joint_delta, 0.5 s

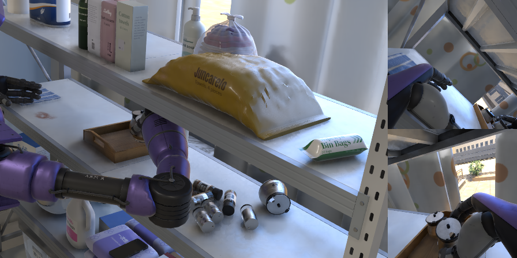R joints 89 53 -80 114 71 -38 78, 780 -101 91, 0 74 -67, 99 9 10, 78, tips 27 27 218, 42 128 219, 11 135 220, -18 75 98, -39 73 89. L joints -17 21 48 141 90 -58 52, 518 452 91, 44 -90 -9, -90 -43 -5, 168, tips 26 19 216, 37 -182 218, 7 -183 219, -22 -184 213, -49 -181 180. Torso joints 483. Camera -458 -1663 948, 64 66 -39, 74 -66 9

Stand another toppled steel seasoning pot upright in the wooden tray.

R495501500500496503499485t501525497i499490499m500485497r500501499l501500500 L500500500500501500500500t500500500r500500500
